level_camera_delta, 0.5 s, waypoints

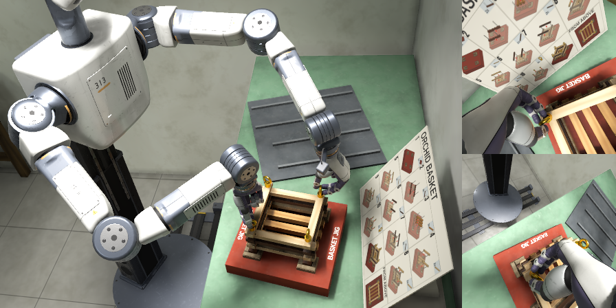R -81 1021 774, 14 88 -45, -11 47 88, 12, tips 15 33 124, 24 57 125, 6 63 127, -10 43 56, -22 42 51. L 124 1023 872, -45 88 14, -88 -47 11, 10, tips 15 -33 125, 24 -60 126, 6 -56 124, -10 -43 56, -22 -42 50. Base. Camera 1198, -9 70 71, 99 12 0

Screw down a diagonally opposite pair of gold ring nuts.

R502473494499384500506t499497500i499502500m500503500r500500499l500500500 L494473500500385500507t500503500i500496500m500496500r500500500l500500500
